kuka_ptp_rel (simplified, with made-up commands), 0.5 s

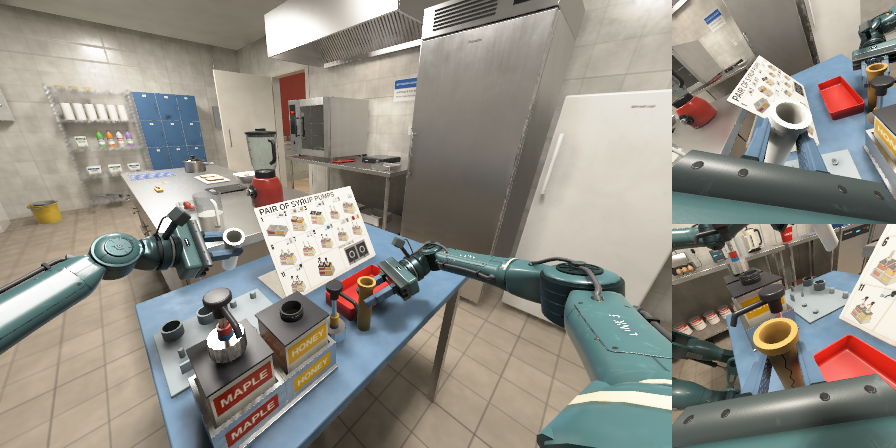R joints 76 61 -93 59 -17 80 -105, 521 -330 101, 11 93 -36, 99 -11 1, 34. L joints 81 18 -73 61 119 -33 -85, 671 -58 239, 42 -87 -28, -77 -17 -61, 33. Torso joints 329. Base. Camera 112 -42 495, 83 -42 -38, -45 -89 0

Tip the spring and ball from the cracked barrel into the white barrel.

R: PTP_REL {A1 2.48, A2 1.76, A3 0.76, A4 2.89, A5 -1.09, A6 -0.08, A7 3.31}
R: GRIP(0.0)
L: PTP_REL {A1 0.96, A2 -1.38, A3 0.28, A4 0.73, A5 -1.70, A6 -0.67, A7 -2.78}
L: GRIP(0.4)
